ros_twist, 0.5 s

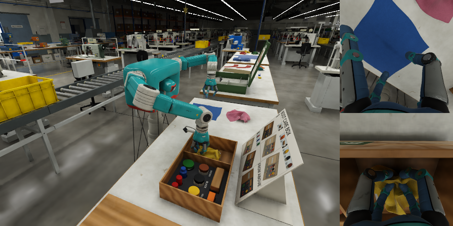R 473 -317 31, 0 0 -100, 69 72 0, 21, tips 0 -18 121, 17 0 120, 0 16 120, -15 0 120. L 363 224 159, 1 0 -100, 100 3 1, 50, tips 0 32 123, 92 0 112, 0 -31 123, -95 0 110. Base. Camera 676 -1057 616, -41 80 -43, 89 46 -1

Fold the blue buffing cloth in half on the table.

right_twist: {linear: {x: 0.002, y: -0.001, z: 0.059}, angular: {x: 0.00, y: 0.00, z: 0.00}}
right_gripper: {position: 0.024}
right_thumb: {thumb_x: 0.000, thumb_y: -0.005, thumb_z: 0.002}
right_index: {index_x: 0.009, index_y: 0.000, index_z: 0.006}
right_middle: {middle_x: 0.000, middle_y: 0.011, middle_z: 0.007}
right_ring: {ring_x: -0.008, ring_y: 0.000, ring_z: 0.004}
left_twist: {linear: {x: 0.000, y: 0.000, z: 0.000}, angular: {x: 0.00, y: 0.00, z: 0.00}}
left_gripper: {position: 0.050}
left_thumb: {thumb_x: 0.000, thumb_y: 0.000, thumb_z: 0.000}
left_index: {index_x: 0.000, index_y: 0.000, index_z: 0.000}
left_middle: {middle_x: 0.000, middle_y: 0.000, middle_z: 0.000}
left_ring: {ring_x: 0.000, ring_y: 0.000, ring_z: 0.000}
cmd_vel: {linear: {x: 0.000, y: 0.000}, angular: {z: 0.000}}
